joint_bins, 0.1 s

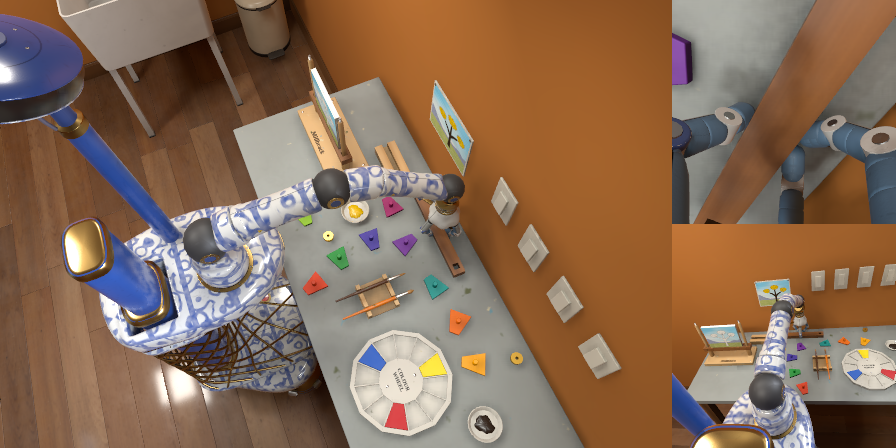R joints 5 70 -8 48 8 62 -9, 684 -91 820, 0 -1 -100, 100 -4 0, 29, tips 0 -32 146, 11 14 140, -10 14 140. Torso joints 556. Base. Camera 258 -636 2285, 9 42 -90, 93 -36 -8

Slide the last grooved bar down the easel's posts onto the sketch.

128 128 128 128 128 128 128 22 128 128 128 130 128 130 125 128 130 128 128 128 128
